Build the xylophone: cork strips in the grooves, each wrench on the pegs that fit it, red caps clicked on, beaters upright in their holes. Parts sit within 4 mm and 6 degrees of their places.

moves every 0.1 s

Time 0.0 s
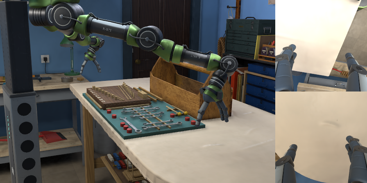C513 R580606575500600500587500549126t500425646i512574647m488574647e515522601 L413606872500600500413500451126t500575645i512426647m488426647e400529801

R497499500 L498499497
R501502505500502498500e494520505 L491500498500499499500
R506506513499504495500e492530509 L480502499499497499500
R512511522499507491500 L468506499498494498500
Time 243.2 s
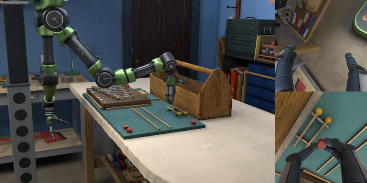C513 R548615695498600495460495408015t500484645i512517646m488514647e460578670 L360711828549584522448549430126t500575645i512426647m488426647e362598768

R456488560500497501500
R456488560500496500500
R456490560
R456490560500497500500
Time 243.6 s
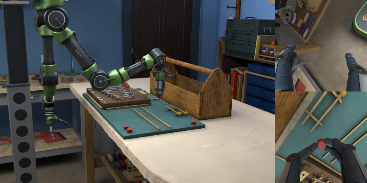C513 R535611714499600495463495407015t500484645i512517646m488514647e452583677 L360711828549584522448549430126t500575645i512426647m488426647e362598768

R456491560501497501500
R456492560501496501500
R456493560
R456494560500497500500
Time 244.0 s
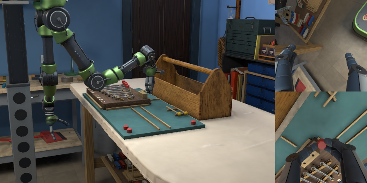C513 R523609731498600495467495406015t500484645i512517646m488514647e445585684 L360711828549584522448549430126t500575645i512426647m488426647e362598768

R456494560500497500500
R456495560500496500500
R455496560
R456497560501497500500
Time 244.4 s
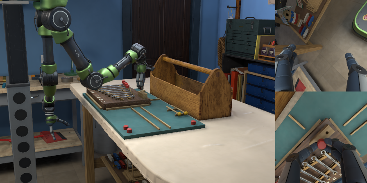C513 R508608753499600494470494405015t500484645i512517646m488514647e440586691 L360711828549584522448549430126t500575645i512426647m488426647e362598768

R456498559501497500500
R458500557501497500500
R463501550500497500500
R469502541
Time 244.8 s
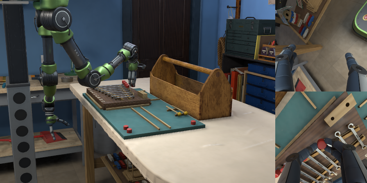C513 R495608771499600494473494404015t500484645i512517646m488514647e436585698 L360711828549584522448549430126t500575645i512426647m488426647e362598768

R477503529500498500500
R484504519
R491504511501499500500
R495504505
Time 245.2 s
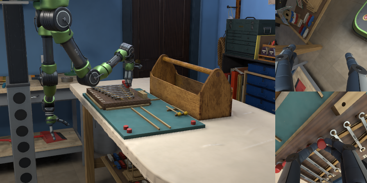C513 R490609777499600494474494403015t500484645i512517646m488514647e434584702 L360711828549584522448549430126t500575645i512426647m488426647e362598768

R497503502
hold
hold
hold
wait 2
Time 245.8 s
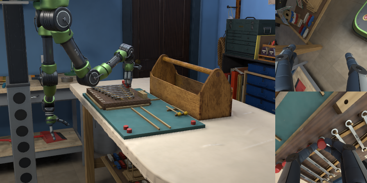C513 R490610778499600495475495403015t500484645i512517646m488514647e434584702 L360711828549584522448549430126t500575645i512426647m488426647e362598768

hold
hold
hold
R500499497
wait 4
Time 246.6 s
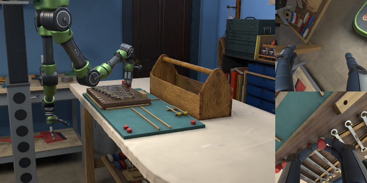C513 R490610778499600495475495403015t500484645i512517646m488514647e434584701 L360711828549584522448549430126t500575645i512426647m488426647e362598768

R498500498t500510496i500490496m500490496
R497502497
R497503497
R498504497
R499505498
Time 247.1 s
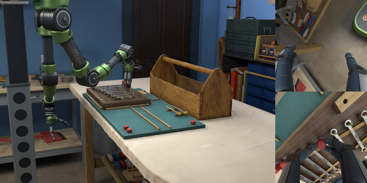C513 R489611777499600495475495403015t500483645i512516646m488514646e433584701 L360711828549584522448549430126t500575645i512426647m488426647e362598768

R500506498t500508497i500493497m500493497
R500506499t500503499i500498499m500498499
Rt500499500i500501500m500501500
R499505499t500497500i500502500m500502500
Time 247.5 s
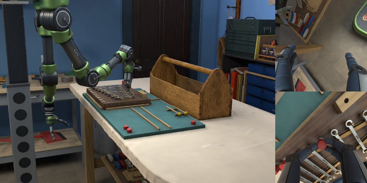C513 R489612777499600495475495403017t500482645i512517646m488515646e433585701 L360711828549584522448549430126t500575645i512426647m488426647e362598768

R499502498t500497500i500503500m500503500
R500492498t500498500
R499482497
R498478493m500503500
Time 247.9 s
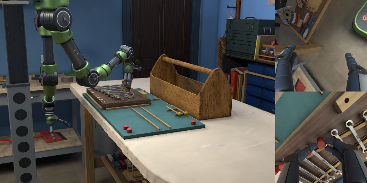C513 R489612777499600495475495403022t500479645i512520646m488518646e433585701 L360711828549584522448549430126t500575645i512426647m488426647e362598768

R497479489m500503500
R497487484t500499500
R497493483t500499501
R497499485i500501501
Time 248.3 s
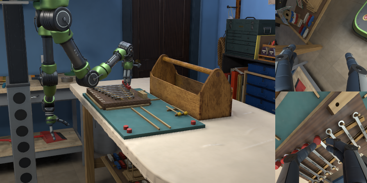C513 R489607774499600495475495403024t500479645i512520646m488520646e433585699 L360711828549584522448549430126t500575645i512426647m488426647e362598768

R498503490
R498507494
R499510497
R499513499
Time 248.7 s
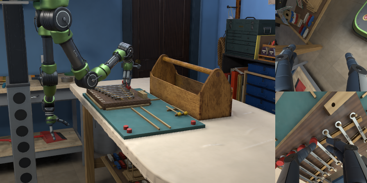C513 R488608771499600495475495403026t500478646i512521647m488520646e432586698 L360711828549584522448549430126t500575645i512426647m488426647e362598768

R500515499
R499516499
R499519497
R499519496t500496501
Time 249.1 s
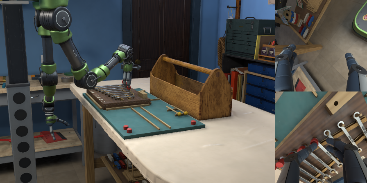C513 R488610772500600497475497403023t500481644i512521647m488520646e431587697 L360711828550584522448549430126t500575645i512426647m488426647e362597768

R499516496
R499506495t500494503
R499496495t500493504
R499488496t500492504
